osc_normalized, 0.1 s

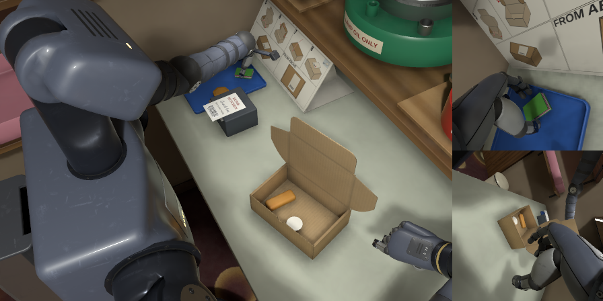R 523 -129 177, 24 36 -90, -66 74 12, 47, tips 15 5 124, 15 89 125, 6 44 74, -10 41 66, -22 39 60. L 509 709 31, -22 14 -97, -58 -81 1, 50, tips 15 -14 124, 24 -79 125, 7 -80 126, -10 -40 66, -21 -39 59. Base. Camera 124 -419 1064, 15 61 -78, 93 -35 -10

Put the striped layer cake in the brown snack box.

[0.000, 0.000, 0.000, 0.000, 0.000, 0.000, 0.04, 0.000, 0.000, 0.000, 0.000, 0.000, 0.000, 0.000, 0.000, 0.000, 0.000, 0.000, 0.000, 0.000, 0.000, 0.000, -0.001, -0.001, -0.019, 0.000, 0.000, 0.000, -0.04, 0.000, 0.000, 0.000, 0.000, 0.000, 0.000, 0.000, 0.000, 0.000, 0.000, 0.000, 0.000, 0.000, 0.000, 0.000, 0.000, 0.000, 0.000]
